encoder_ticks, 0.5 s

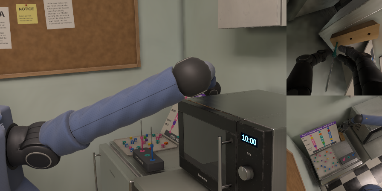R joints 31 119 -38 98 -59 10 13, 507 -954 109, 37 -25 -90, 25 95 -16, 22, tips 0 -23 177, 15 21 178, -15 21 178. Torso joints 481. Base. Camera -1040 -617 597, 98 2 -18, 1 -100 -5
2402,3403,1611,3169,1378,2159,2196,22,0,-23,177,15,21,178,-15,21,178,481,0,0,2048

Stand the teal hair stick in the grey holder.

2402,3403,1611,3169,1378,2159,2196,3,0,-13,177,15,12,178,-15,10,178,481,0,0,2048
